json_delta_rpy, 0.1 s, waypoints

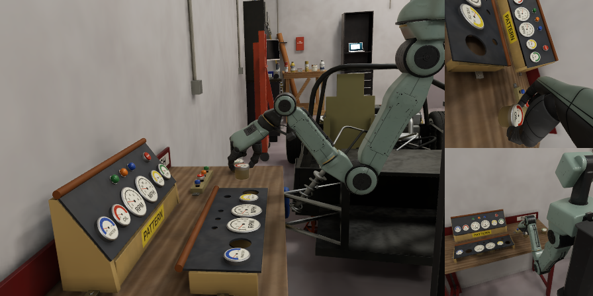R 623 -94 87, 17 -44 -88, 93 36 0, 31, tips 20 22 148, 20 90 150, 8 54 76, -13 51 68. Base. Camera 629 1192 450, 5 -97 -23, -100 -3 -5

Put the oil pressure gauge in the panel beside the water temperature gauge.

{"arm": {"position": {"x": -0.7, "y": 20.0, "z": 20.0}, "rotation": {"roll": -0.2, "pitch": -0.2, "yaw": 0.3}, "grip": 0.13, "thumb": {"thumb_x": 1.0, "thumb_y": 17.0, "thumb_z": -2.9}, "index": {"index_x": 1.9, "index_y": -16.6, "index_z": -2.9}, "middle": {"middle_x": 0.0, "middle_y": -0.7, "middle_z": 0.6}, "ring": {"ring_x": 0.1, "ring_y": -0.8, "ring_z": 0.5}}, "base": {"forward": -0.3, "left": 0.0, "turn_left": 0.0}}
